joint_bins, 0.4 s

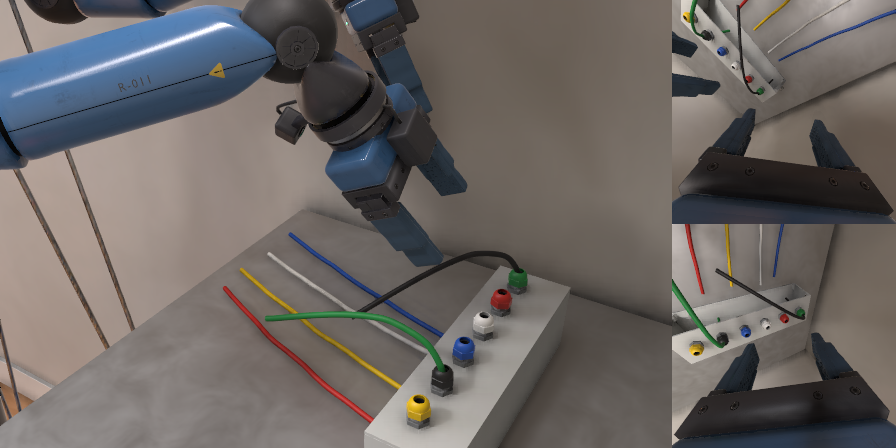R joints -31 4 98 1 -66 41, 521 47 202, 51 31 -80, 7 91 40, 74. L joints 6 -12 125 11 -83 19, 456 217 242, 50 -13 -86, -32 89 -32, 77. Torso joints 845. Base. Camera 615 -565 549, -26 83 -50, 95 30 0

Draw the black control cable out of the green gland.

119 155 95 125 123 40 100 137 124 136 134 110 26 100 128 128 128 128
